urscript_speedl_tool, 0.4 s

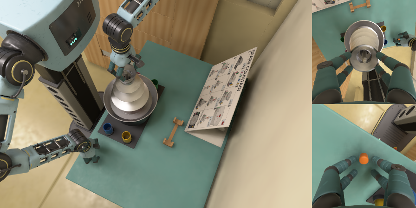R -273 1123 253, 8 100 1, -9 0 100, 32, tips 19 -24 131, 19 24 131, -19 24 131, -19 -24 131. L -102 771 486, 0 100 0, -64 0 -77, 54, tips 19 34 131, 19 -36 131, -19 -36 131, -19 36 131. Base. Camera 1143, 1 91 41, 100 -1 0

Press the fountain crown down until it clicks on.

speedl(in_tool([0.000, 0.000, 0.000, 0.00, 0.00, 0.00]), a=5) # right
rq_move(182) # right
set_thumb([0.000, 0.000, 0.000]) # right
set_index([0.000, 0.000, 0.000]) # right
set_middle([0.000, 0.000, 0.000]) # right
set_ring([0.000, 0.000, 0.000]) # right
speedl(in_tool([-0.001, 0.000, 0.005, 0.00, 0.00, 0.00]), a=5) # left
rq_move(161) # left
set_thumb([0.000, -0.008, 0.000]) # left
set_index([0.000, 0.011, -0.001]) # left
set_middle([0.000, 0.011, -0.001]) # left
set_ring([0.000, -0.011, -0.001]) # left
set_base([0.000, 0.000, 0.000])
